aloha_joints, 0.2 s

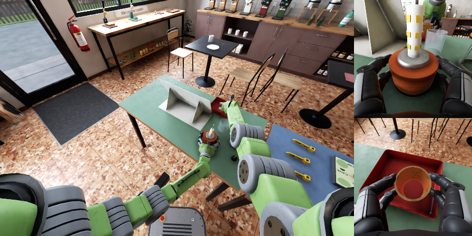R joints 10 55 2 17 158 32 -81, 828 -364 66, 69 -24 -68, -32 -95 0, 59, tips 19 -38 146, 18 37 146, -18 38 146, -18 -38 146. L joints -52 8 18 45 74 38 5, 570 -201 31, 93 -30 -21, -31 -95 0, 83, tips 18 51 147, 18 -49 147, -18 -49 147, -18 51 147. Torso joints 749. Base. Camera 111 2 771, 64 3 -76, 4 -100 0
[-0.901, 0.145, 0.321, 0.788, 1.297, 0.669, 0.088, 0.66, 0.018, 0.051, 0.147, 0.018, -0.049, 0.147, -0.018, -0.049, 0.147, -0.018, 0.051, 0.147, 0.182, 0.959, 0.042, 0.293, 2.765, 0.564, -1.411, 0.46, 0.019, -0.038, 0.146, 0.018, 0.037, 0.146, -0.018, 0.038, 0.146, -0.018, -0.038, 0.146, 0.749, 0.000, 0.000, 0.000]

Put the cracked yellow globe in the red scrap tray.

[-0.901, 0.149, 0.315, 0.787, 1.288, 0.670, 0.097, 0.54, 0.019, 0.028, 0.145, 0.017, -0.008, 0.139, -0.019, -0.007, 0.139, -0.019, 0.006, 0.140, 0.183, 0.987, 0.005, 0.288, 2.764, 0.548, -1.400, 0.36, 0.019, -0.037, 0.146, 0.018, 0.035, 0.146, -0.018, 0.036, 0.146, -0.018, -0.036, 0.146, 0.748, 0.000, 0.000, 0.000]
